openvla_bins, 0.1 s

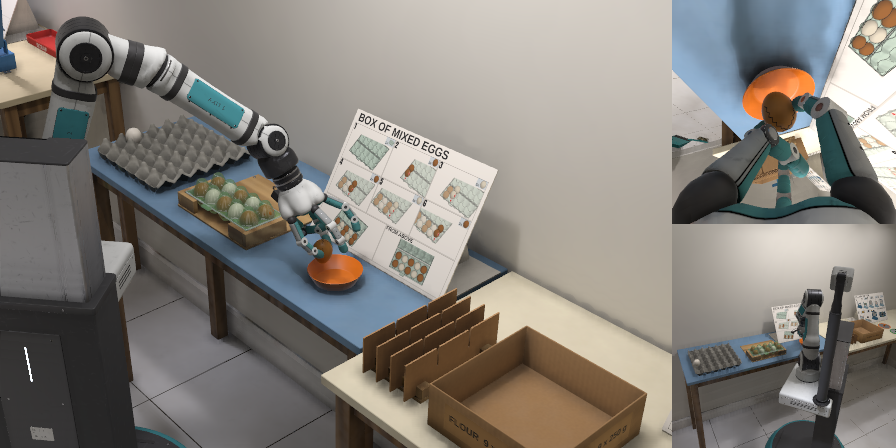R -24 42 2046, 46 83 31, 83 -28 -47, 103, tips 0 28 100, 27 -8 151, 44 61 147, -45 61 147, -24 -7 150. Base. Camera 1137, 0 -87 -50

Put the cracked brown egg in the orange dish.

129 134 131 128 127 130 166 128 128 128 128 128 128 128 128 128 128 128 128 128 128 128 128 128 128
